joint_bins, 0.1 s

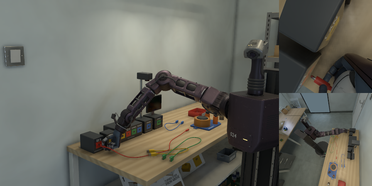R joints -50 121 3 85 -63 12 -6, 537 -484 37, 94 5 -35, -34 -16 -93, 1, tips 15 29 90, 15 47 92, 5 38 53, -9 36 47, -19 35 43. Torso joints 572. Base. Camera 988 747 574, -46 -86 -20, -88 47 1

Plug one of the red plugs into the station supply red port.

126 126 132 125 129 131 125 2 128 128 128 128 128 128 128 128 128 128 128 128 128 128 128 128 128 128 128
